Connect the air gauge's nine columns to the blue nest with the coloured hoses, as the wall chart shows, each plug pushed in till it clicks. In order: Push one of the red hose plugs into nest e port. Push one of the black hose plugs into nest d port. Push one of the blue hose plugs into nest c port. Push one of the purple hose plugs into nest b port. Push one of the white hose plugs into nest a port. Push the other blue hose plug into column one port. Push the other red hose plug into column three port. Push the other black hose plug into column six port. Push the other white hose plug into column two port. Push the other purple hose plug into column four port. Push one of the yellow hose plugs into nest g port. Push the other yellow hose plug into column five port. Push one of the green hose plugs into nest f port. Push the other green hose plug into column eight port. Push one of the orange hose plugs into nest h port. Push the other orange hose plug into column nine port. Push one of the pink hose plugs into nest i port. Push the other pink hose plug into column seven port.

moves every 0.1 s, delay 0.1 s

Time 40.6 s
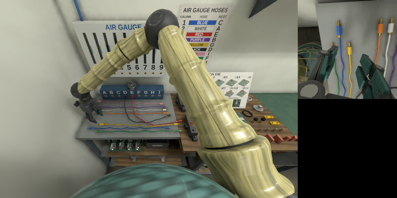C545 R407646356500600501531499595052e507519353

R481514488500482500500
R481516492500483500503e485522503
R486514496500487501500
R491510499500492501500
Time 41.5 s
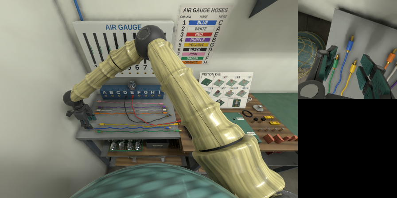C545 R397653351500600500500500600055e498530354

R499507500
R499515501500499500466
R499523501
R500528500e494517503
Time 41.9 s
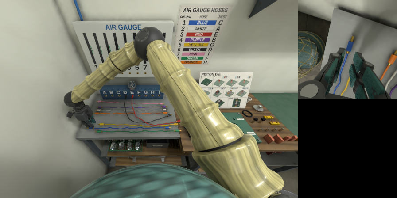C545 R397657351500600500499500600019e497531354

R500526500e495519504
R500521499e495514502
R500512500
hold
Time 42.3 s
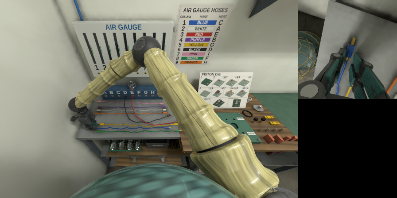C545 R397667351500600500499500600019e494539355

R500500500
R500500500500500501481
R500500500
R500499500500500500500
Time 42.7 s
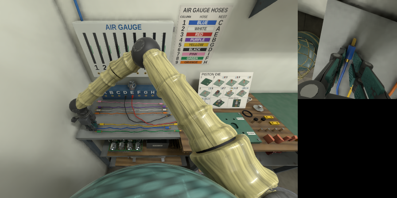C545 R397669351500600500499500600019e494539356

hold
hold
hold
R501484501500501500500
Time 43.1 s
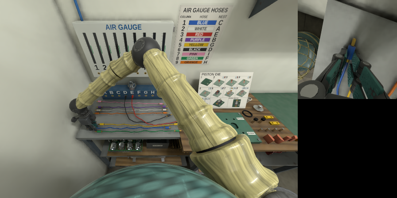C545 R397668351500600500499500600013e494539356

R503468503500503500500
R507460510500509500500e517474499
R511463516500515500500e520478501
R514465522499518500500
